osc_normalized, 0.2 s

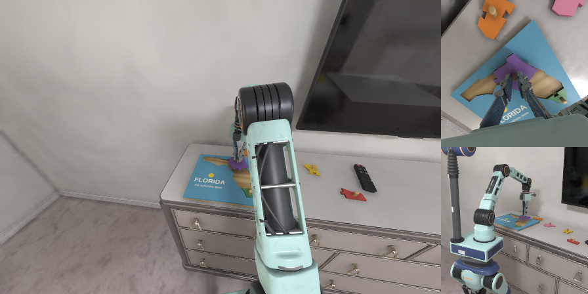R 591 -64 75, -1 1 -100, -65 -76 0, 14. Base. Camera 7 121 563, 81 -13 -57, -15 -99 0

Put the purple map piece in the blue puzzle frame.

[0.001, 0.002, -0.047, 0.000, 0.000, 0.000, 1.00, 0.000, 0.000, 0.000]
